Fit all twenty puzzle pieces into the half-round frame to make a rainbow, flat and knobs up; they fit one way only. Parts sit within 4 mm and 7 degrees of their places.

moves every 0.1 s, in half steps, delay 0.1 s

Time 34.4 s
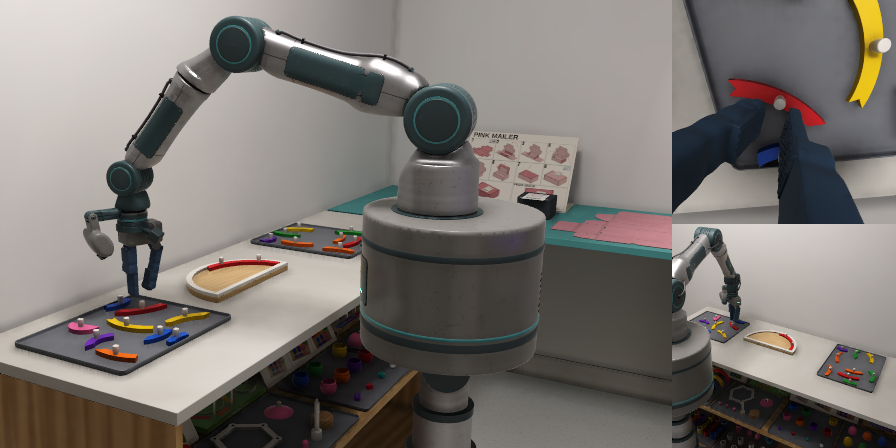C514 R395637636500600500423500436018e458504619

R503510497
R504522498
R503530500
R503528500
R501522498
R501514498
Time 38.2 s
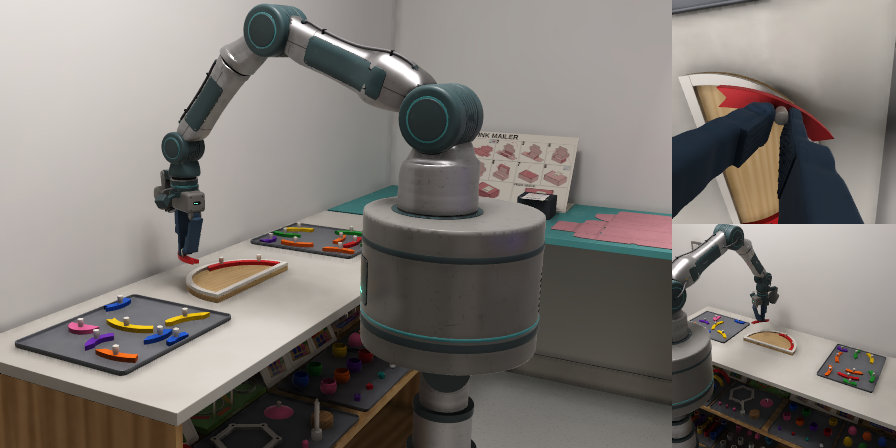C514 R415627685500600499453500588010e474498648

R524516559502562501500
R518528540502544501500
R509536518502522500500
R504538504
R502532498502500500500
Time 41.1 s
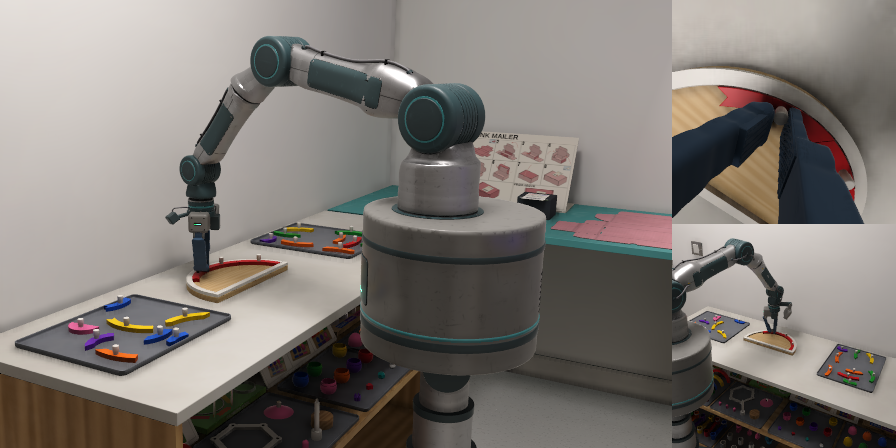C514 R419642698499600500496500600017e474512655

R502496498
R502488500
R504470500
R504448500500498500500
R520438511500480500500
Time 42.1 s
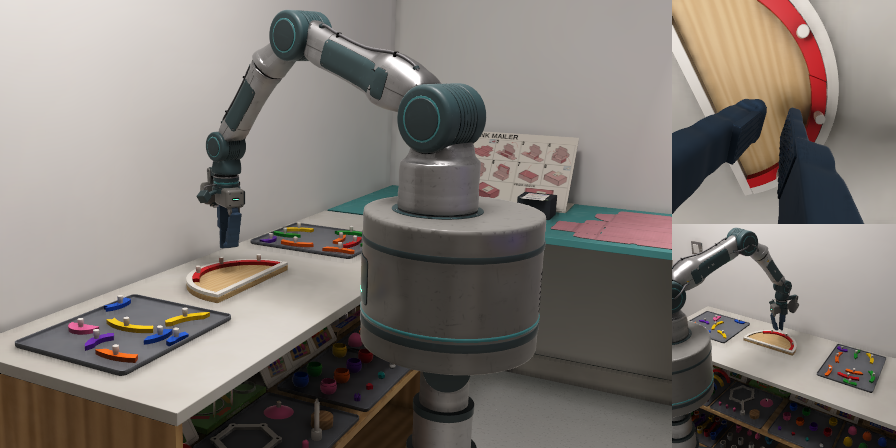C514 R442629712499600500427500569017e486497662

R599496560500398500500
R599496562502396499500
R599498561502396499500
R600498562500398500500
R600498560500398500500
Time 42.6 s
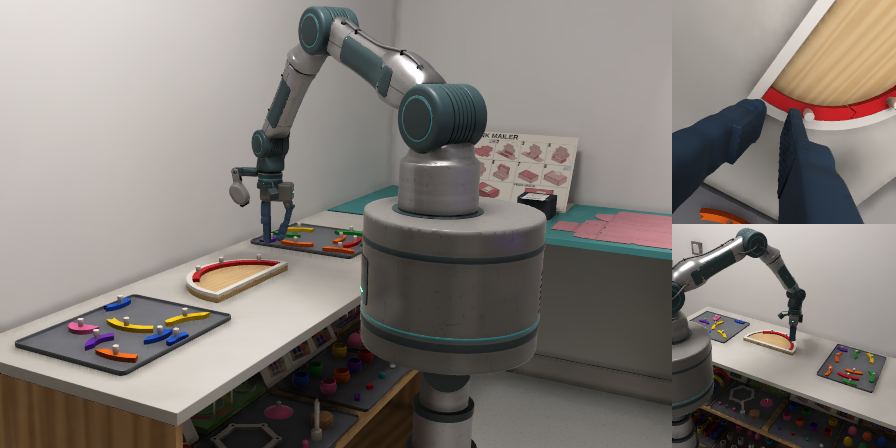C514 R465629728499600500400499492017e501496673

R601496561500398500500
R596498558500402500500
R589500555501408498500
R576506548503420500500
R562512537503434500500
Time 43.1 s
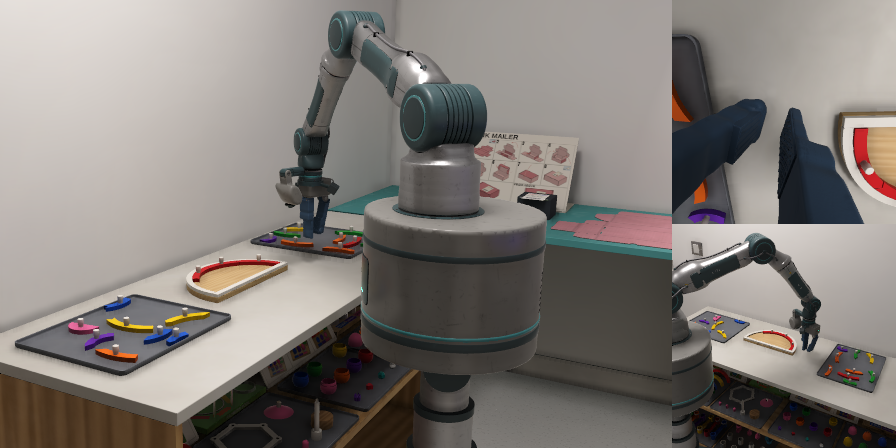C514 R489630743500600500440499420017e515498682

R542516523500456500500
R519520510
R504516500502496499500
hold
hold
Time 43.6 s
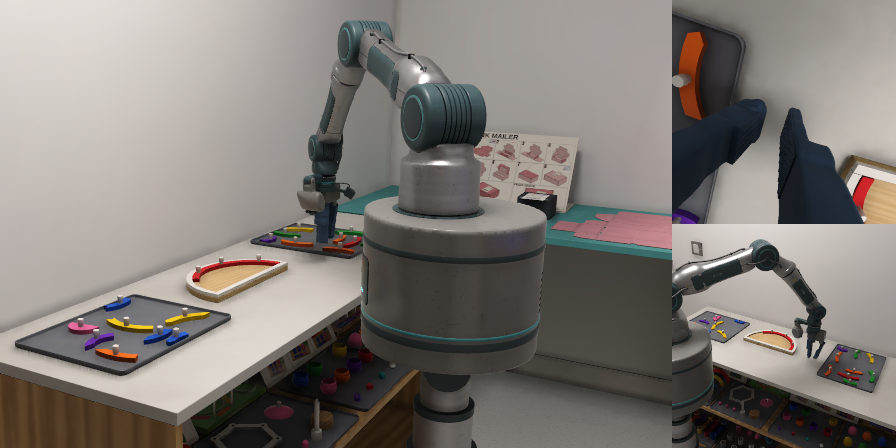C514 R494635746500600500458500409017e518502684

hold
R502498499
B499497500
B496487500
B491474500
B487461500
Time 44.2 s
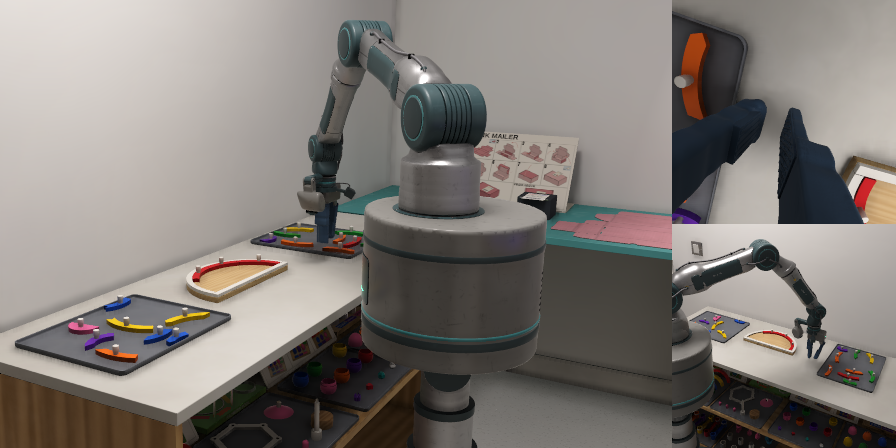C514 R495634749500600501457501410017e520502689

B483451500
B481444500
B480442500
B481444500
B483449500
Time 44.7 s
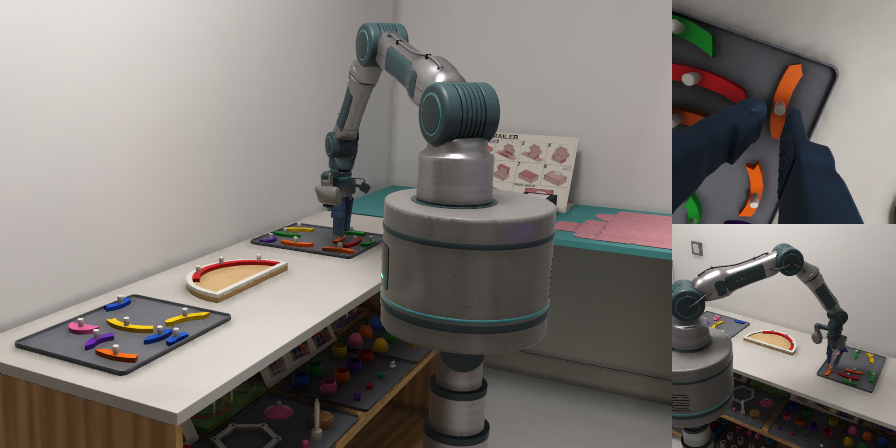C514 R508635776500600500457500410017e533502716

B486457500
B489469500
B494483500
hold
hold
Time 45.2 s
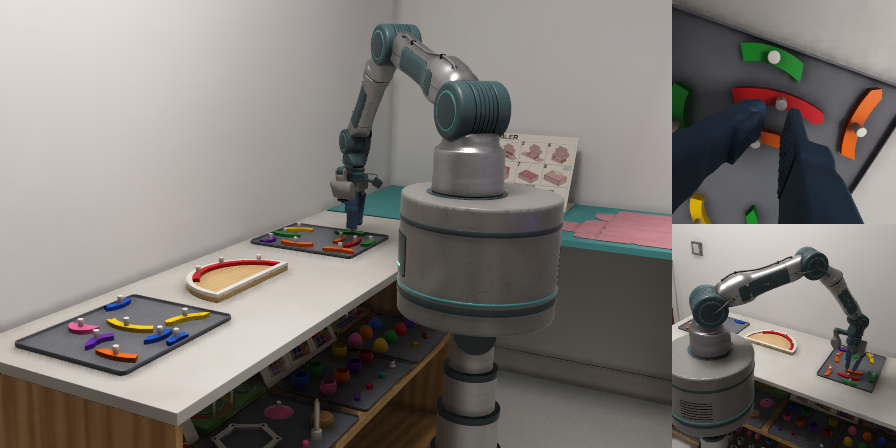C514 R515634792500600500457500410017e539501729

hold
hold
hold
hold
hold
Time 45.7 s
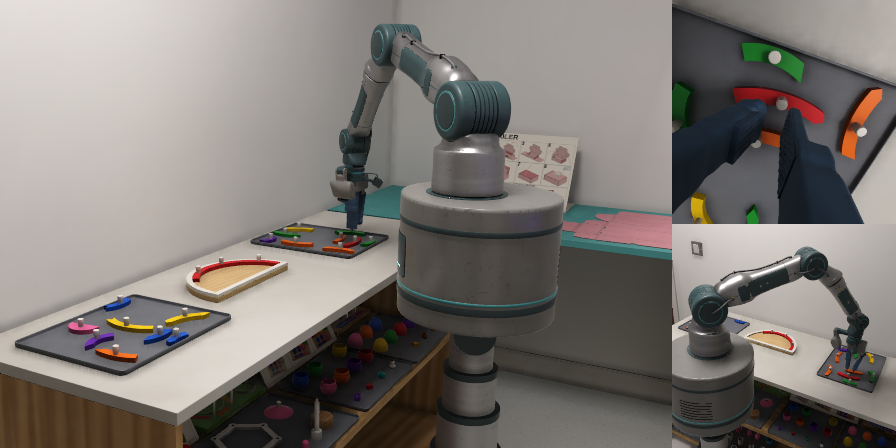C514 R515635792500600500457500410017e539502729

R498508496
R496520495
R496530495
R498530496
R501528497
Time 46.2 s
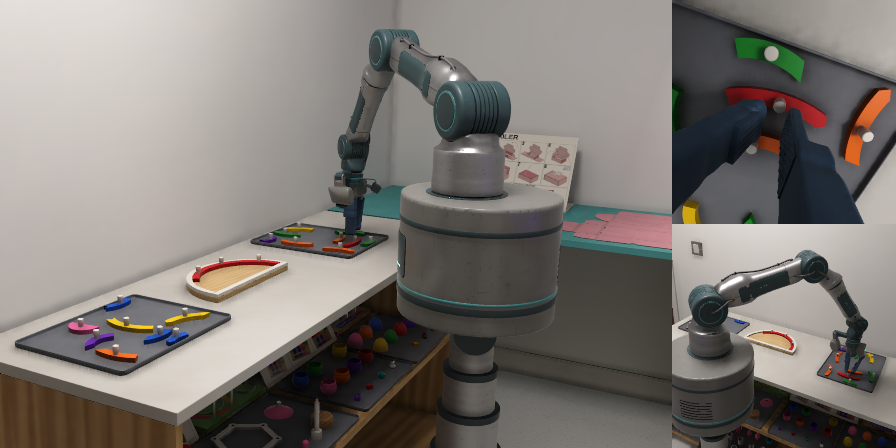C514 R514640791500600500457500410017e538507730

R502522499
R502516499
R503510496
R501504497
hold
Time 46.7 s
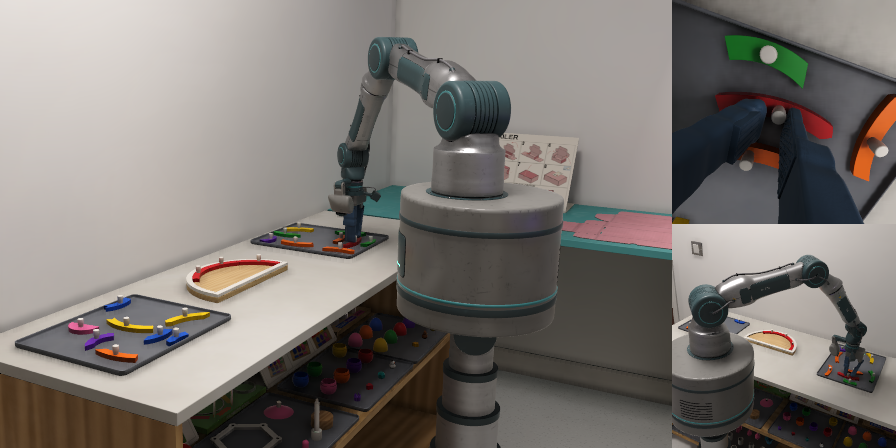C514 R514645791500600500457500410017e537510731

R501500497500500500492
hold
hold
hold
R502498499500500500497
R502488499
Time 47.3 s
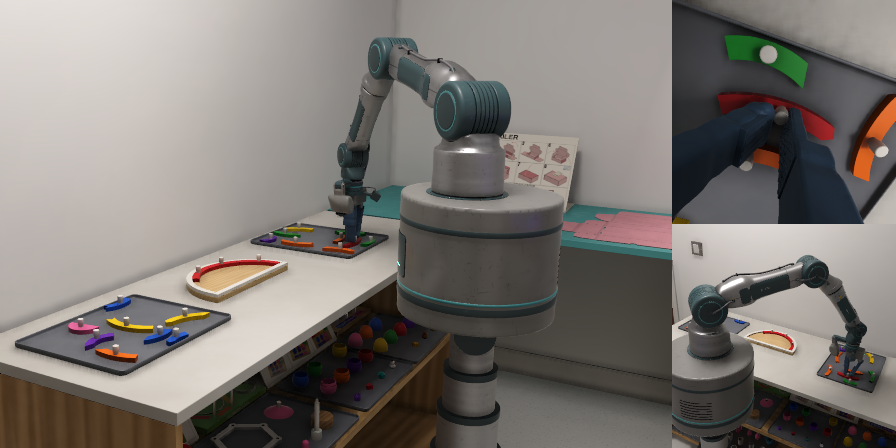C514 R514645791500600500457500410010e537510731

R501474497
R501458497
R503452496
R502458499
R502472499
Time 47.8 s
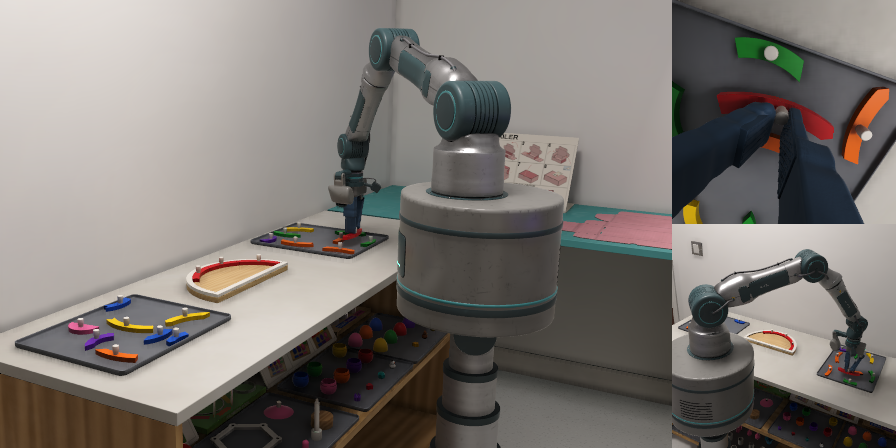C514 R514636791500600500457500410010e538503729

R501486497
hold
hold
hold
R499482494500504500500
R491470485500508500500
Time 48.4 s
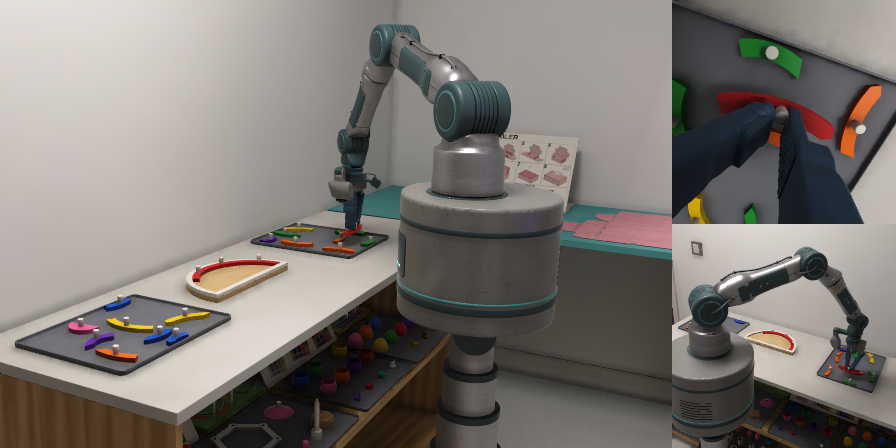C514 R514634791500600500456500410010e538501729

R473462462500516500500
R458466438500528500500
R441472418500538500500
R433482405500546500500
R426490398500548500500
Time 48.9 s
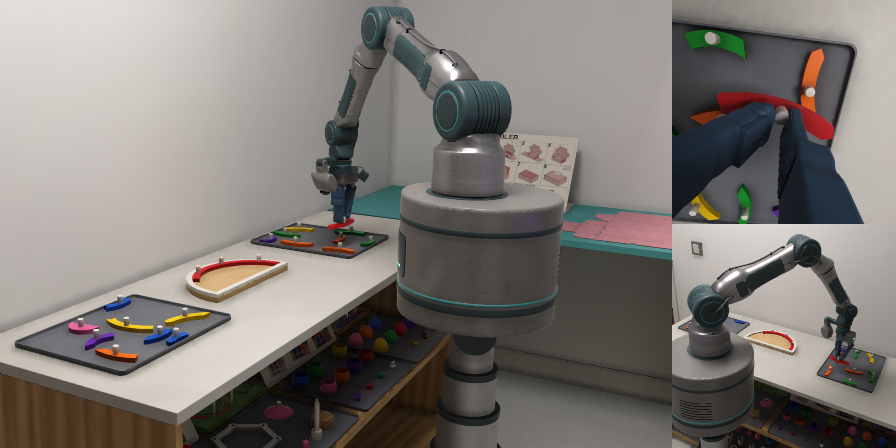C514 R501627774500600500433500425010e530490720

R424496394500550500500
R422496394500552500500
R423496394499552502500
R423496394499550502500
R425498392497550501500
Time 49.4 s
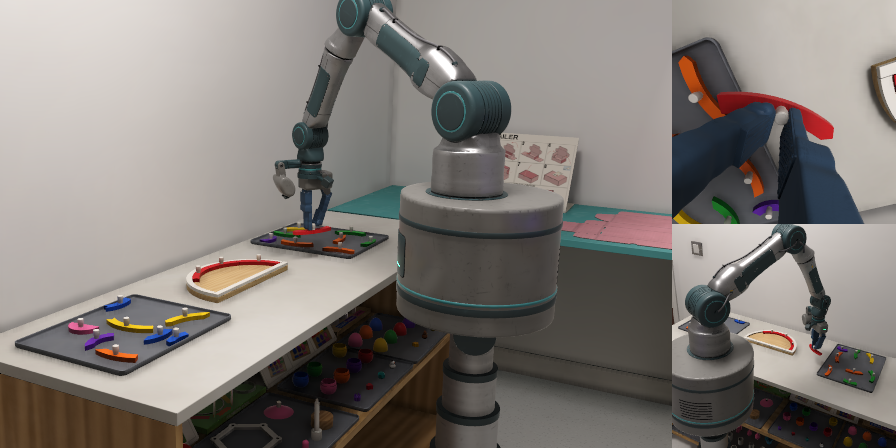C514 R481627747500600501407500463010e516484706

R423498392498552499500
R421496393500552500500
R423498393500552502500
R424498394500552502500
R422498394500552502500
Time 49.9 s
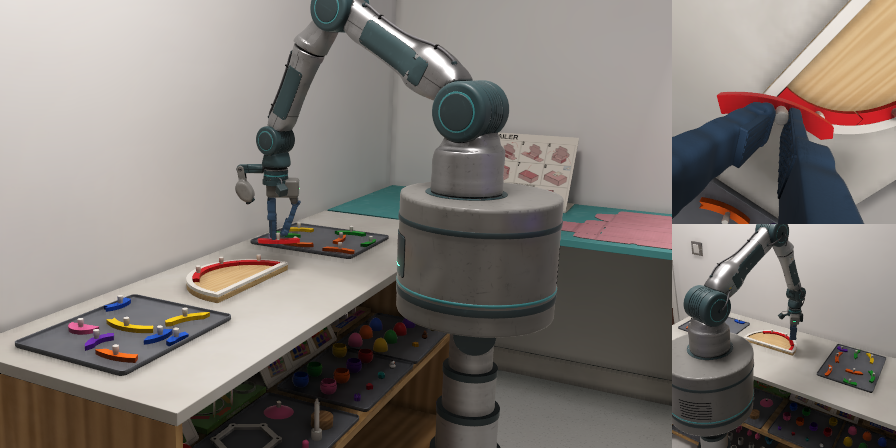C514 R460627719500600501400500509010e502482689

R422496393500550500500
R423496392498550500500
R422498393499552502500
R424498397499552503500
R426498398500550500500
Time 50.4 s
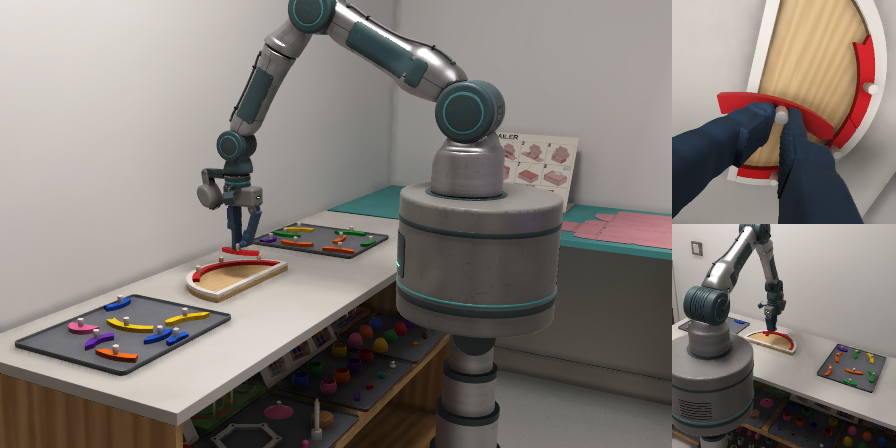C514 R439627691500600500415500553010e490485671

R434502409500544500500
R445508424498536501500
R465518448500524503500
R480526469500514503500
R492528488499506501500
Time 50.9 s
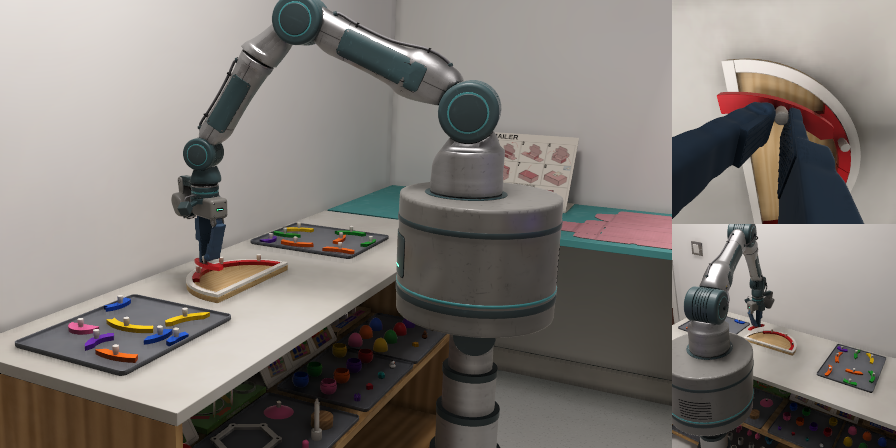C514 R426631674500600501434500575010e483492660

R500522497
R502512501
hold
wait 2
R503500500
R502506501
